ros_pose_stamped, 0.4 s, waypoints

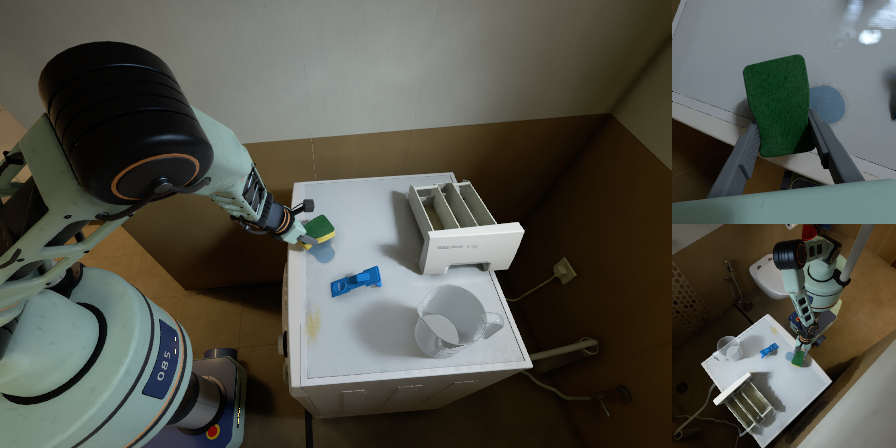R 488 282 35, 46 23 -86, 45 -89 0, 49. Camera 524 -199 733, 4 59 -81, 99 -10 -2
pose: {position: {x: 0.4884, y: 0.2821, z: 0.0348}, orientation: {x: -0.938, y: -0.221, z: -0.260, w: 0.060}}
gripper: {position: 0.0490}

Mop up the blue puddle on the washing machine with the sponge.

pose: {position: {x: 0.4926, y: 0.2746, z: 0.0123}, orientation: {x: -0.938, y: -0.221, z: -0.259, w: 0.061}}
gripper: {position: 0.0470}
